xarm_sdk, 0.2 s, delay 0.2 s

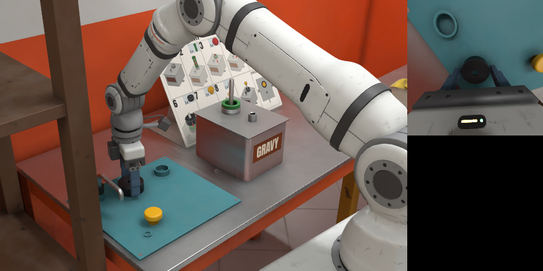R 702 58 788, 0 0 -100, -97 26 0, 69. Base. Camera -231 582 1480, 69 -55 -47, -62 -78 1
arm.set_servo_cartesian([702.1, 58.5, 787.6, -179.8, 0.2, -105.2])
arm.set_gripper_position(536)
base.move(0.0, 0.0, 0.0)

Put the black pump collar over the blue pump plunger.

arm.set_servo_cartesian([702.3, 58.5, 789.2, -179.8, 0.2, -105.2])
arm.set_gripper_position(407)
